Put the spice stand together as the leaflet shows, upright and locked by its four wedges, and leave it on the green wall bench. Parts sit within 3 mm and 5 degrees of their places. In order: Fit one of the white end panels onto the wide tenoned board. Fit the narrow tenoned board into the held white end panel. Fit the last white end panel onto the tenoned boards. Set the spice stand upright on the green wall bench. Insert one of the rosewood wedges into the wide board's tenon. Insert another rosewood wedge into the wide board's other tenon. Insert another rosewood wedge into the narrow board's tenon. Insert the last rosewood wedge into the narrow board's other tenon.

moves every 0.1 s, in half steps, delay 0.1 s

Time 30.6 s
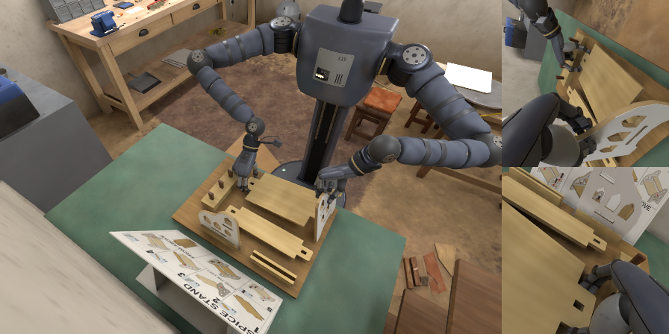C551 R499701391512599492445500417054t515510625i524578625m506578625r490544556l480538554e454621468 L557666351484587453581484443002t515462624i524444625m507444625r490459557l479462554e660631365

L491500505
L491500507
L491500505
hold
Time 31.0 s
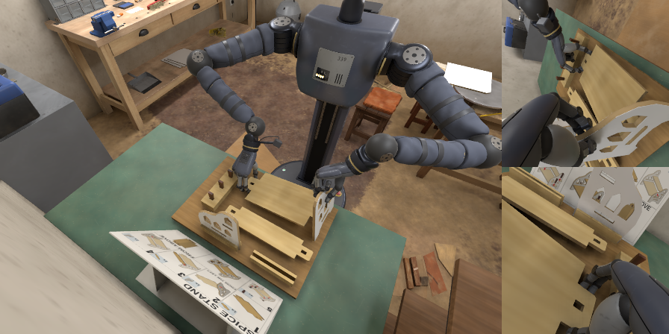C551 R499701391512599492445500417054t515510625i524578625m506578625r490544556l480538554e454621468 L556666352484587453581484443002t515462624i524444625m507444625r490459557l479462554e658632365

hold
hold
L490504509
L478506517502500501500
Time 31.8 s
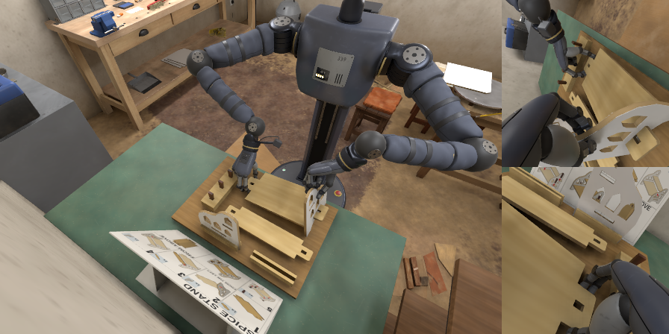C551 R499701391512599492445500417054t515510625i524578625m506578625r490544556l480538554e454621468 L550667356484587453581484443002t515462624i524444625m507444625r490459557l479462554e653633363

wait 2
Rt502534493i498482497m499483496l500499500
Rt501512499i499494499m500494499l500500501
Rt500499500i500501500m500501500l500501500
Rt500498500i500502500m500502500l500501500
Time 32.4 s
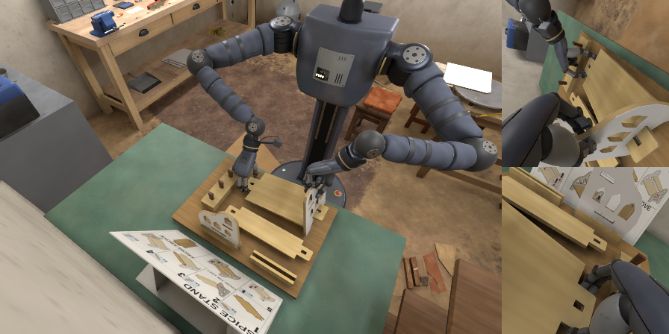C551 R499701391512599492445500417055t515509625i523579625m506579626r490544556l479538554e454621468 L550667356483587453581485443002t515462624i524444625m507444625r490459557l479462554e653633363

Rt500498500i500503500m500503500
Rt500497500i500504500m500504500
Rt501492500i500511500m500511500r500498503l500500502
Rt501487499i500515500m500517499r500496505l500500503
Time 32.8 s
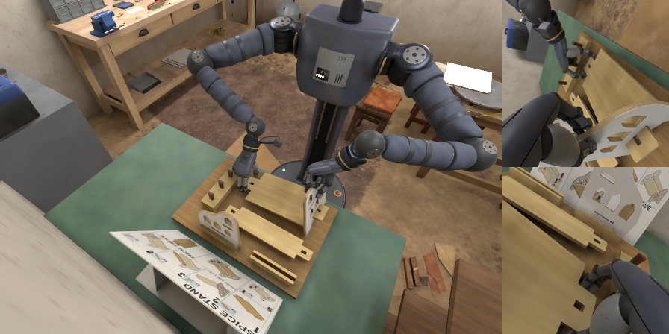C551 R499701391512599492445500417061t514506624i523582625m506582626r490544556l479539554e454621468 L550667356483587453581485443002t515462624i524444625m507444625r490459557l479462554e653633363

Rt500491500i500513500m500513500r500498504l500500503
Rt500496500r500499503l500501503
Rr500500502l501500502
Rr500500502
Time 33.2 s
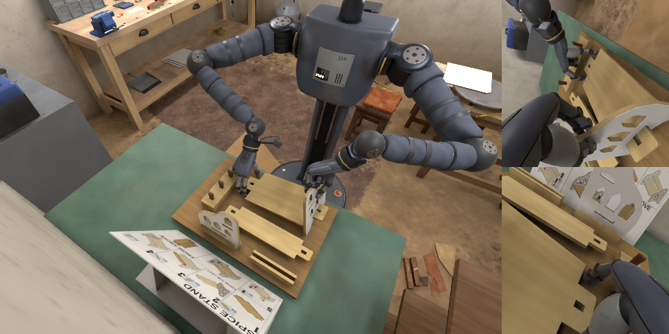C551 R499701391512599492445500417089t515494624i523598626m506598626r490541561l478539558e454621468 L550667356483587453581485443002t515462624i524444625m507444625r490459557l479462554e653633363

Rr500500502l500500501
Rr500500502
Rr500500502
Rr500500502
R499500502r500500502
R499486502 L501502498501500503500
R498466499 L503502497503500503500
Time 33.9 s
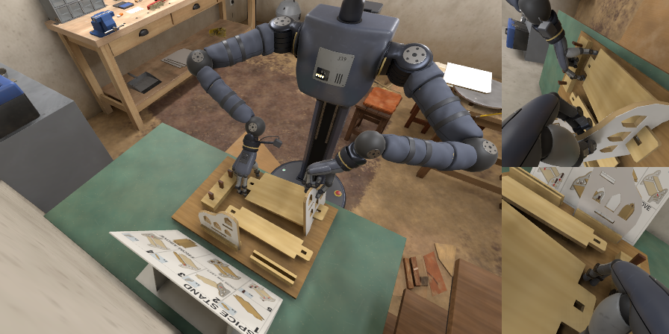C551 R499701392512599492445500417089t515495624i523599626m506598626r490540565l478539559e454621468 L550667356483587453581485443002t515462624i524444625m507444625r490459557l479462554e653633363

R500438496e494456504 L506504496504500506500
R503420488e497444497 L506504496503500508500
R510432456501500503500e510450465 L508504497504500506500
R515456422504500506500 L508506497506500507500
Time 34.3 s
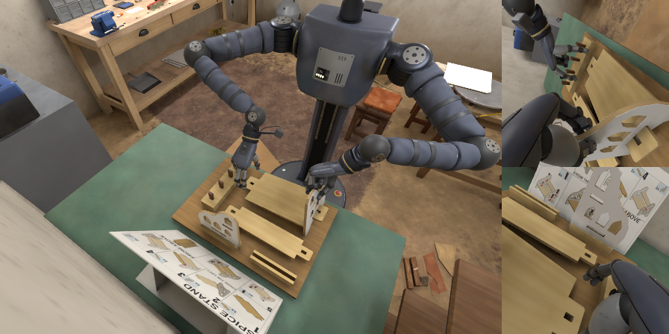C551 R500687389512599492445500417089t515495624i523599626m506598626r490540566l478539559e453613469 L551667355479587456582490443002t515462624i524444625m507444625r490459557l479462554e656633364

R518478399506500507500 L505506493506500507500
R521494392505498509500 L505506493504500506500
R522502394505500509500e559494410 L506504496503500508500
R522502396503500508500e567494413 L505504498503500508500
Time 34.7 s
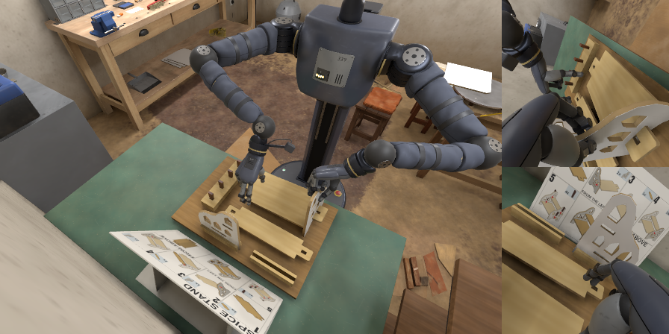C551 R504682368507600496445500416089t515495624i523599626m506598626r490540566l478539559e462609452 L552668354475588459582497443002t515462624i524444625m507444625r490459557l479462554e659634366

R520500400503500508500 L505506498504500506500
R517502407503500508500 L505506498505500504500
R512502429502500505500 L503506497
R507502453500500504500
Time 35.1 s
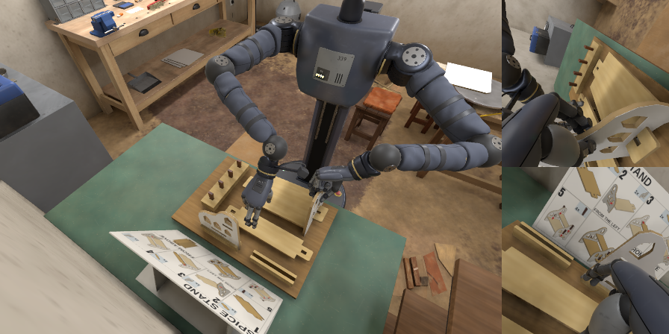C551 R508682347501600500445500416089t515495624i523599626m506598626r490540566l478539559e476610435 L553668354471587461582502443002t515462624i524444625m507444625r490459557l479462554e663634367

R501504477 L500506500500500500500
hold
hold
hold
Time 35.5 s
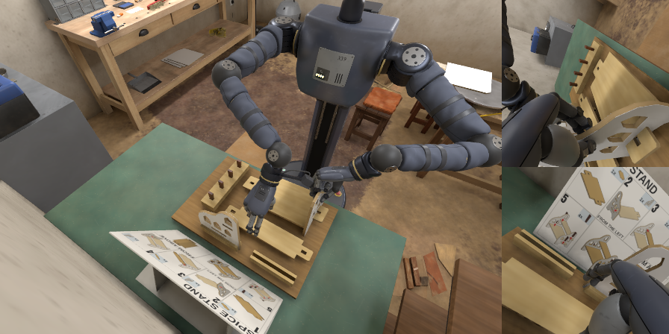C551 R509682343500600500445500416089t515495624i523599626m506598626r490540566l478539559e482611430 L553668354470587461582502443002t515462624i524444625m507444625r490459557l479462554e663634368

R498516499
R498530499
R500546500
R500554500e508522497
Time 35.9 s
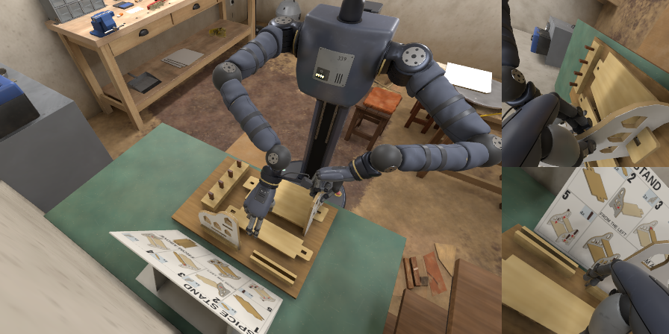C551 R508686343500600499445499416089t515495624i523599626m506598626r490540566l478539559e482613430 L553668354470587461582502443002t515462624i524444625m507444625r490459557l479462554e663634368

R498550499e508518497
R498540499e504518500
R500530500e505512498
R500524500
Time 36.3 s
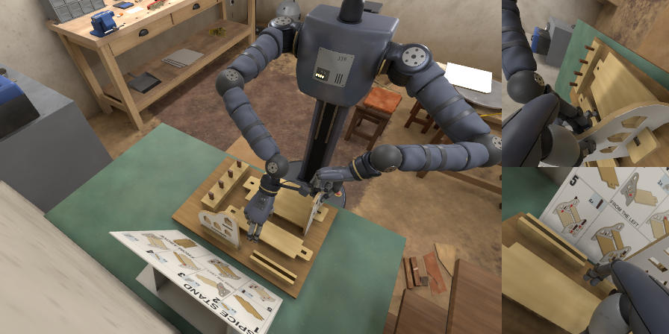C551 R509696343500600500445500416089t515495624i523599626m506598626r490540566l478539559e484618429 L553668354470587461582502443002t515462624i524444625m507444625r490459557l479462554e663634368

R498514499
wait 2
Rt500504500i500496500m500497500
Rt500505500m500496500
Rt500505500i500496500m500496500
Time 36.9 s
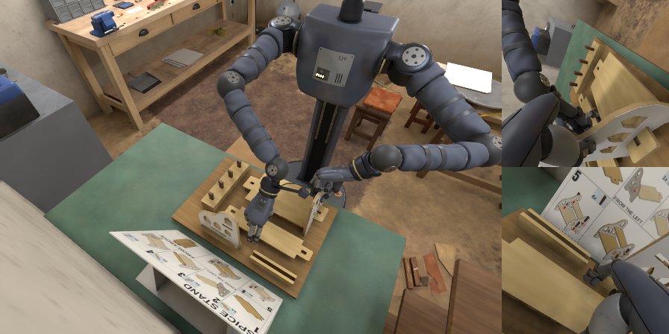C551 R509698343500600499445499416087t515496624i523597626m506598626r490540566l478539559e485620429 L553668354470587461582502443002t515462624i524444625m507444625r490459557l479462554e663634368

Rt500505500i500496500m500496500
Rt500505500i500496500m500496500
Rt500505500i500496500m500495500
Rt500504500i500496500m500495500
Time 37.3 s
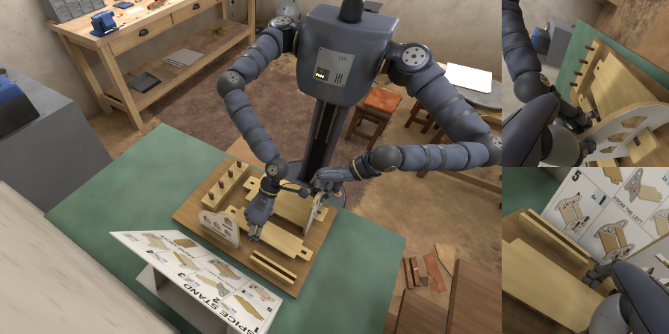C551 R509698343500600499445499416074t515503624i523592626m506592626r490540566l478539559e485620429 L553668354470587461582502443002t515462624i524444625m507444625r490459557l479462554e663634368

Rt500504500i500496500m500495500
Rt500504500i501496500m500495500
Rt500501500i501500500m500500499
Rt500517499i500493500m500493498r500500499l501500499
Rt502534495i499485499m500485497r500500497l501500497
Rt503544490i498478498m500479496
